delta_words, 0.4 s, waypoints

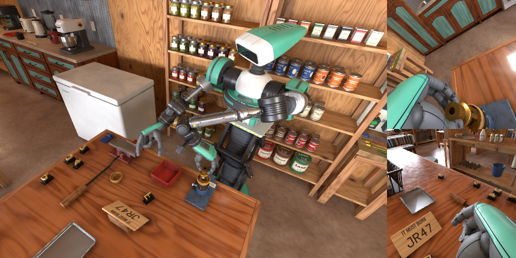R -151 582 556, 2 78 -63, -100 0 -3, 48, tips 15 4 125, 15 90 126, 6 43 74, -10 40 66, -21 39 60. L 83 628 521, -1 100 -1, -98 -1 21, 19, tips 16 -29 124, 24 -65 125, 4 -61 123, -10 -43 56, -22 -42 51. Base. Camera 794, 4 62 78, 100 -6 0

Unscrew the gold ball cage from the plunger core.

R right 0 open 1t500499500i500500500m500500500r500500501l500500501 L right 1 away 1 tipaway 0 close 1t500501500i500500500m500500500r500500499l501501501 B500500500
